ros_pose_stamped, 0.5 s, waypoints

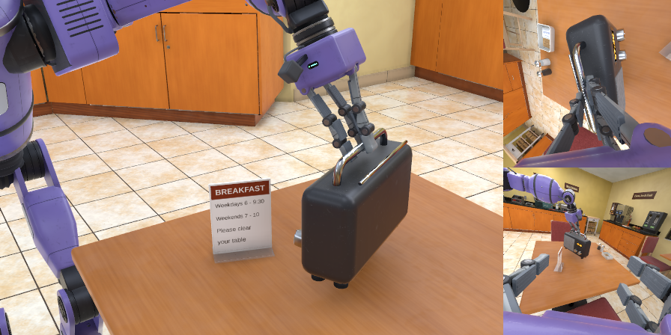R 541 -72 319, 41 90 -15, 91 -42 -2, 128. L 704 469 232, 41 21 -89, -79 -41 -46, 11. Camera 1328 -63 553, -80 44 -41, 49 87 -3
right_pose: {position: {x: 0.5415, y: -0.0723, z: 0.3194}, orientation: {x: -0.642, y: -0.402, z: -0.546, w: 0.358}}
right_gripper: {position: 0.1279}
left_pose: {position: {x: 0.7043, y: 0.4692, z: 0.2317}, orientation: {x: -0.829, y: 0.506, z: -0.125, w: 0.203}}
left_gripper: {position: 0.0112}

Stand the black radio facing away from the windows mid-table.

right_pose: {position: {x: 0.5408, y: -0.0729, z: 0.3196}, orientation: {x: -0.642, y: -0.402, z: -0.546, w: 0.358}}
left_pose: {position: {x: 0.7379, y: 0.4546, z: 0.2353}, orientation: {x: -0.725, y: 0.645, z: -0.158, w: 0.182}}
left_gripper: {position: 0.0001}
